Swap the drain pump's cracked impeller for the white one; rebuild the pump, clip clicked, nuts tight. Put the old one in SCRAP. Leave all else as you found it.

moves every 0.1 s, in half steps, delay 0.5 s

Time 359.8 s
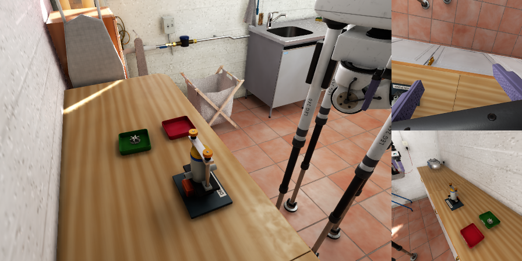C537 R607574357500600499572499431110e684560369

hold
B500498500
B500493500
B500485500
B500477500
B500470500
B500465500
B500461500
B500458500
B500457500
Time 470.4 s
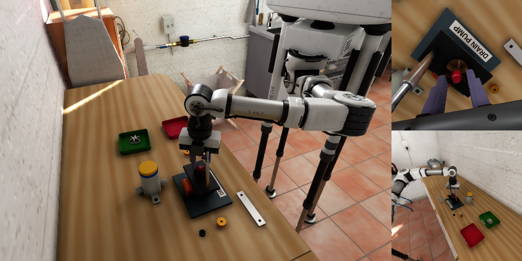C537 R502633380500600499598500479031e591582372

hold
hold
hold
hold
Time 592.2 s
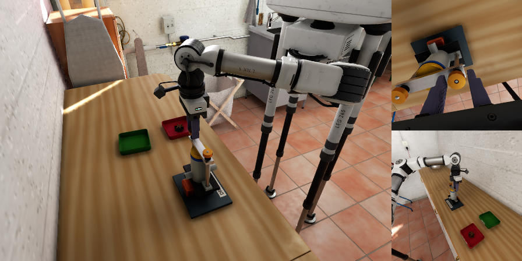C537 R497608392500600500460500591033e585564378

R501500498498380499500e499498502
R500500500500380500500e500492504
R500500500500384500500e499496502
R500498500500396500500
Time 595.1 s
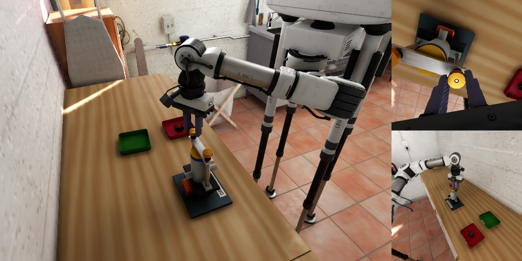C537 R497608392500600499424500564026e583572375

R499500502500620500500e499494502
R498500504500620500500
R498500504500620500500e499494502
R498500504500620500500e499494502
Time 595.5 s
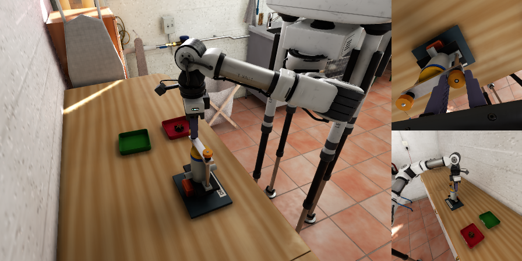C537 R497608391500600500496500600026e583573375

R498500504500620500500
R498500504500622500500e500500500
R498500504500622500500e502498501
R498500504500620500500e500500500
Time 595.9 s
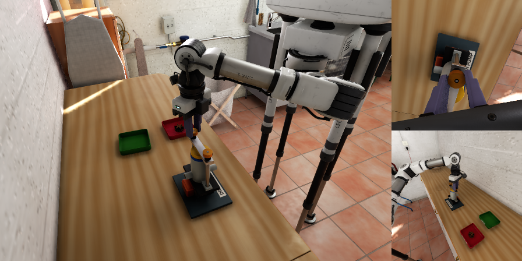C537 R497608391500600500572500570026e582573375

R498500504500620500500e502496501
R498500504500620500500
R498500504500620500500
R501500503501616498500
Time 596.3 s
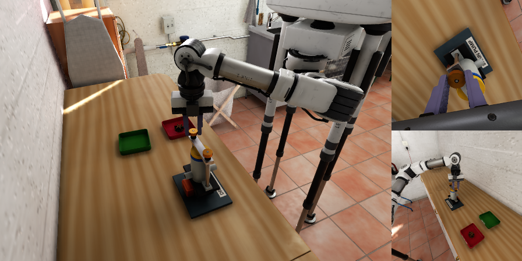C537 R497608391500600499600500494026e582573375

R501500503501606498500e499496502
R501500503500568500500e507478505
R499500502500528500500
hold
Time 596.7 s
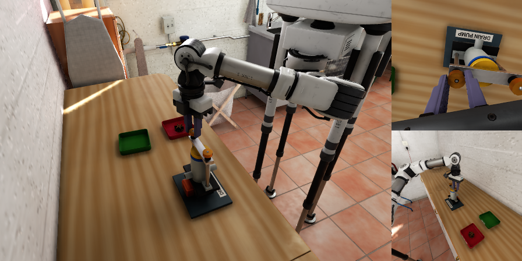C537 R497608391500600499563499422026e582573375

hold
R499500502500498500510
R501500503500498500508
hold
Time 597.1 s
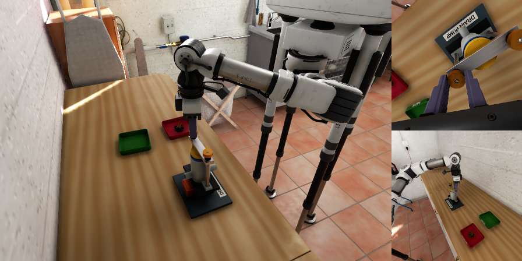C537 R497608391500600499499499400026e582574375

R499500502500500500500
R500500500500492500500
R501502498500458500500
R501500498500418500500
R500500500500392500500
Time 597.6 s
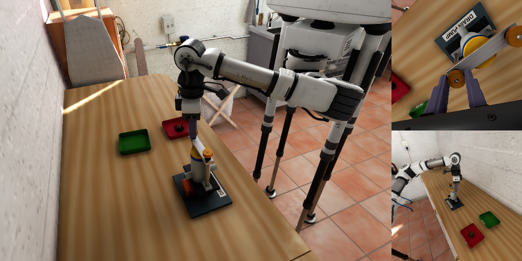C537 R497608391500600499497499400026e582573375

R500498500500384500500
R500500500500380500500
R500500500500380500500e511460516
R500500500500380500500e506484507
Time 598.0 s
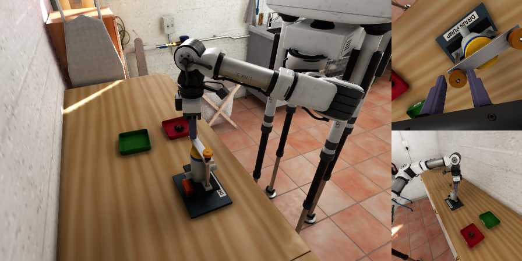C537 R497608392500600499507499400034e582572375

R500500500500380500500
R500500500502380501500e501502498
R501500498500380500500e503500499
R500500500500380500500e500510496
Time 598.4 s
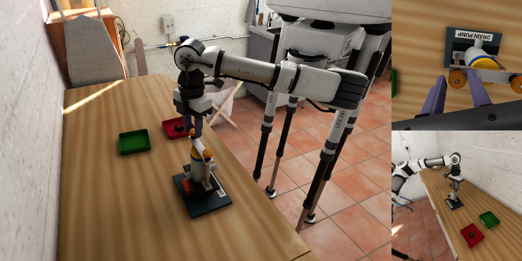C537 R497608392500600499575499434034e584566377

R500500500500380500500e500502500
R500500500500380500500e502496501
R500500500500380500500e500500500
R500500500500380500500e500500500
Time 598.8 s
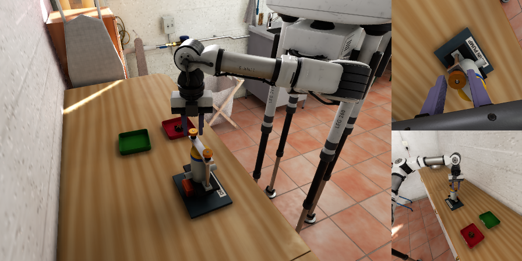C537 R497608392500600499599500511034e585563378

R500500500500380500500e499508497
R500500500498380499500
R499500502500380500500e498502499
R500500500500380500500e502498501
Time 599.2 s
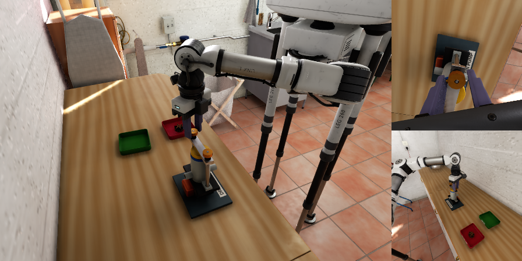C537 R497608392500600500558500581034e585564378

R500500500500380500500e499506497
R501500498498380499500e500498500
R499500502500380500500e499504497
R500500500500380500500e500502500
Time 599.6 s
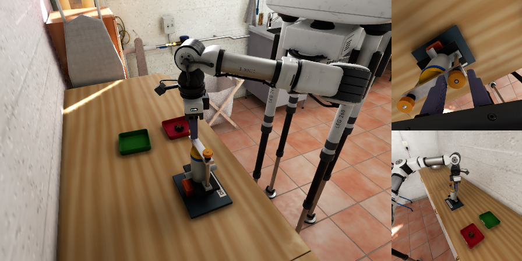C537 R497608392500600500479500598034e585564378

R500500500500380500500e501496503
R500500500500380500500e500500500
R500500500500380500500
R500500500500384500500e505480509
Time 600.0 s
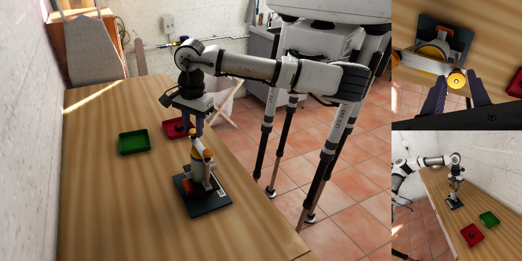C537 R497608392500600499414500550034e585564378

R501500498500396500500
R500500500500434500500
R500500500500472500500
hold
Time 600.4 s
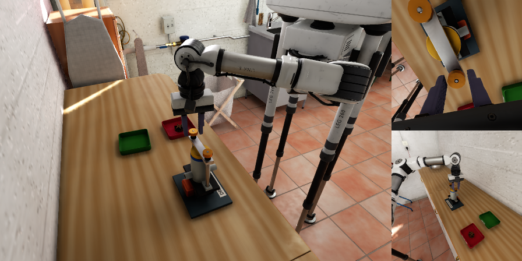C537 R497608392500600500405500470034e585564378

R500500500500500500466
hold
hold
hold
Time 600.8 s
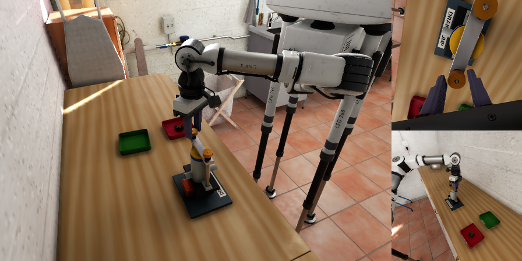C537 R497608392500600500445499416034e586559380

hold
hold
R500500500500508500500
R500500500500542500500
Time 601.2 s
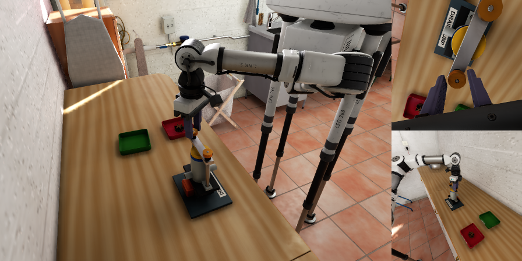C537 R497608392500600500447499415031e586559380

R500500500500582500500
R500500500500608500500
R500500500500616500500
R499500502500618500500
R499500502500620500500e488540486
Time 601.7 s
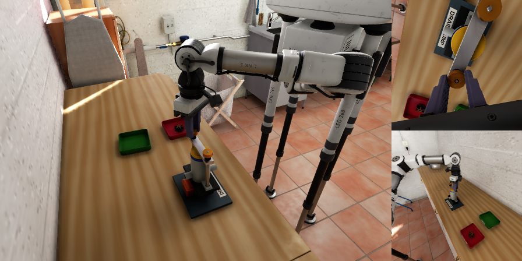C537 R497608392500600499446499416026e586559380

R499500502500620500500
R499500502500620500500
R499500502500620500500e495514496
R499500502500620500500e498502499
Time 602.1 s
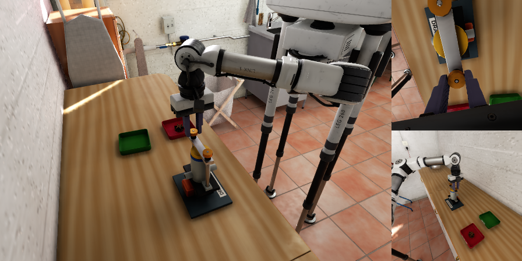C537 R497608392500600499406500467026e585565378

R499500502500620500500
R499500502500620500500e499496502
R499500502500622500500
R499500502500620500500e497500501
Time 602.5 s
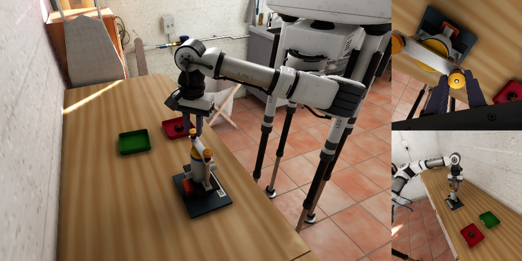C537 R497608392500600499412500547026e583572375

R499500502500620500500e499494502
R499500502500620500500
R499500502500620500500e502496501
R498500504500620500500e499494502
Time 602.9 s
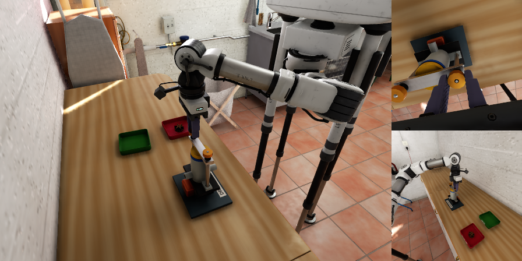C537 R497609391500600500476500597026e582573375

R498500504500620500500
R498500504500622500500e502496501
R498500504500622500500
R498500504500620500500e500500500
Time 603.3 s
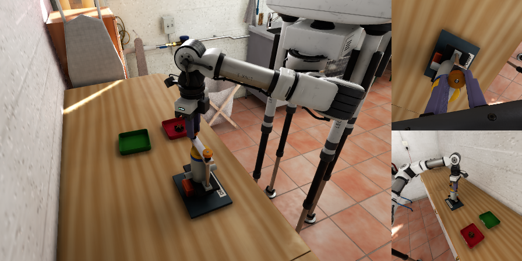C537 R497609391500600499556500583026e582573375

R499500502502620501500e502496501
R499500502501620498500
R499500502501620498500e499496502
R499500502500620500500e499496502
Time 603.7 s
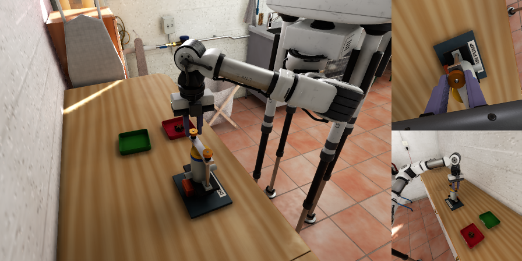C537 R497609391500600499599500515026e582573375

R499500502500616500500
R499500502500606500500
R499500502500568500500
hold
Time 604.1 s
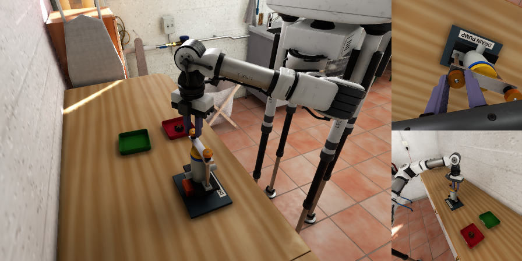C537 R497609391500600499577500436026e582573375

hold
hold
R499500502500500500510
R499500502500500500508
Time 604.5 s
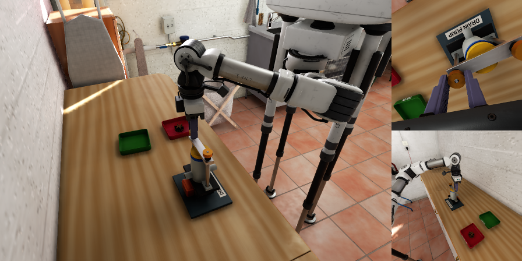C537 R497609391500600499509499400025e582574375

hold
hold
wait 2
R500500500500478500500
R500500500500438500500
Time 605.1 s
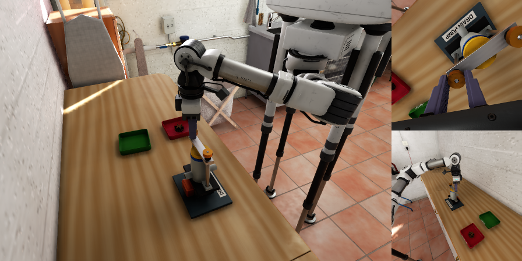C537 R497609391500600499496499400025e581575375

R500500500500402500500
R501500498500386500500
R501500498500382500500e513462510
R500500500500380500500
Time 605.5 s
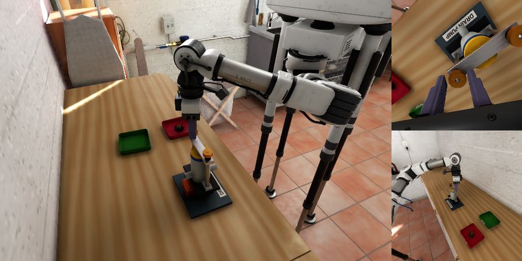C537 R497609392500600499496499400033e581575375

R502498501500380500500
R502500501500380500500
R500500500499380502500e505490504
R500500500499380502500
